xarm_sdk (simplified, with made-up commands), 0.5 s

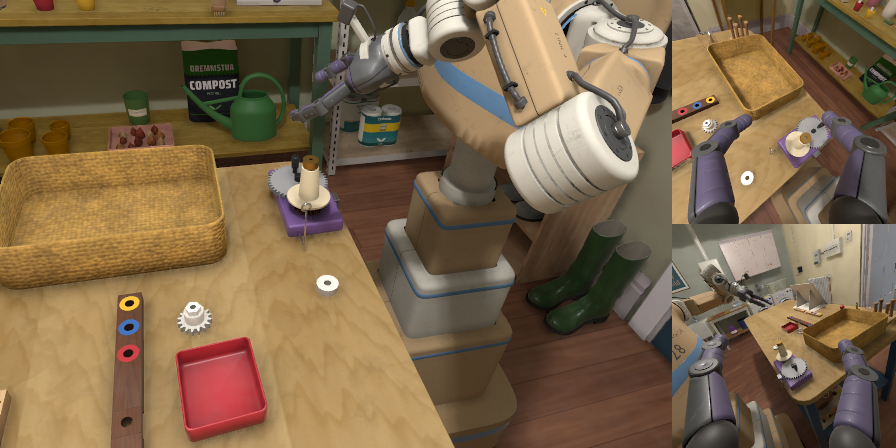R 324 -290 344, 38 92 -7, 86 -38 -33, 126, tips 0 -74 146, 0 74 147. L 412 147 315, 60 -52 -61, -53 -83 19, 83, tips 0 53 146, 0 -46 147. Base. Camera 570 816 637, -24 -74 -63, -97 24 8
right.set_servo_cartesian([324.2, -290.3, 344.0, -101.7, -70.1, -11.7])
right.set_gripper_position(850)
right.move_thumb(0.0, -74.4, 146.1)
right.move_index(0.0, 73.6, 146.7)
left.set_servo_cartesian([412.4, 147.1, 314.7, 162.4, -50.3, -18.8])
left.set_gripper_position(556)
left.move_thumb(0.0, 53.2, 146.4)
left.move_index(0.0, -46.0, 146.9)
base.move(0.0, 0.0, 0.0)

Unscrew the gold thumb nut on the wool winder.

right.set_servo_cartesian([324.0, -290.8, 344.6, -101.8, -70.2, -11.5])
left.set_servo_cartesian([400.7, 110.2, 281.4, 174.8, -30.3, -30.9])
left.set_gripper_position(367)
left.move_thumb(0.0, 37.7, 146.4)
left.move_index(0.0, -31.8, 146.9)
base.move(0.2, 0.1, 0.0)
